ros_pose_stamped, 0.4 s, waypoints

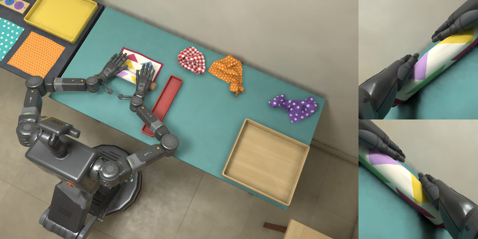R 633 -74 -5, 51 11 -86, 83 19 52, 30, tips 55 104 74, 27 143 97, 4 154 102, -17 145 98, -40 123 85. L 632 90 -5, 51 -11 -86, -84 17 -52, 30, tips 57 -103 75, 27 -143 96, 4 -153 102, -18 -145 98, -40 -123 85. Base. Camera 71 -559 1626, 25 11 -96, 43 -90 1
right_pose: {position: {x: 0.6328, y: -0.0736, z: -0.0052}, orientation: {x: 0.602, y: 0.752, z: 0.209, w: 0.169}}
right_gripper: {position: 0.0296}
right_thumb: {thumb_x: 0.0551, thumb_y: 0.1039, thumb_z: 0.0741}
right_index: {index_x: 0.0269, index_y: 0.1431, index_z: 0.0971}
right_middle: {middle_x: 0.0043, middle_y: 0.1538, middle_z: 0.1017}
right_ring: {ring_x: -0.0175, ring_y: 0.1446, ring_z: 0.0976}
right_little: {little_x: -0.0401, little_y: 0.1226, little_z: 0.0851}
left_pose: {position: {x: 0.6322, y: 0.0899, z: -0.0054}, orientation: {x: -0.610, y: 0.745, z: -0.211, w: 0.168}}
left_gripper: {position: 0.0301}
left_thumb: {thumb_x: 0.0566, thumb_y: -0.1032, thumb_z: 0.0750}
left_index: {index_x: 0.0268, index_y: -0.1435, index_z: 0.0964}
left_middle: {middle_x: 0.0041, middle_y: -0.1532, middle_z: 0.1019}
left_ring: {ring_x: -0.0178, ring_y: -0.1446, ring_z: 0.0978}
left_little: {little_x: -0.0397, little_y: -0.1227, little_z: 0.0847}
base: {forward: 0.0000, left: 0.0000, turn_left: 0.000}

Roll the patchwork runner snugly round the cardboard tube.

right_pose: {position: {x: 0.6484, y: -0.0732, z: -0.0053}, orientation: {x: 0.601, y: 0.752, z: 0.209, w: 0.169}}
right_thumb: {thumb_x: 0.0547, thumb_y: 0.1040, thumb_z: 0.0744}
right_index: {index_x: 0.0270, index_y: 0.1433, index_z: 0.0970}
right_middle: {middle_x: 0.0044, middle_y: 0.1532, middle_z: 0.1021}
right_ring: {ring_x: -0.0180, ring_y: 0.1446, ring_z: 0.0978}
right_little: {little_x: -0.0402, little_y: 0.1223, little_z: 0.0855}
left_pose: {position: {x: 0.6476, y: 0.0898, z: -0.0070}, orientation: {x: -0.610, y: 0.745, z: -0.210, w: 0.168}}
left_gripper: {position: 0.0303}
left_thumb: {thumb_x: 0.0556, thumb_y: -0.1032, thumb_z: 0.0750}
left_middle: {middle_x: 0.0040, middle_y: -0.1533, middle_z: 0.1018}
left_ring: {ring_x: -0.0176, ring_y: -0.1437, ring_z: 0.0983}
base: {forward: 0.0001, left: 0.0001, turn_left: 0.000}
